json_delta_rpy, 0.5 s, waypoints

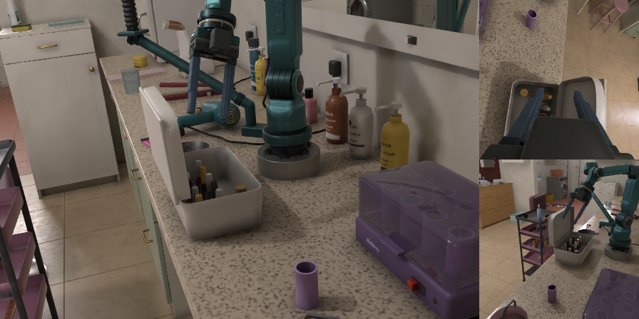R 299 -18 235, 53 10 -84, 67 -66 35, 49. Camera 1022 440 484, -81 -45 -38, -46 89 -9

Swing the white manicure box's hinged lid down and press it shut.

{"arm": {"position": {"x": 41.1, "y": -43.4, "z": 40.2}, "rotation": {"roll": -10.3, "pitch": -2.4, "yaw": -2.7}}}
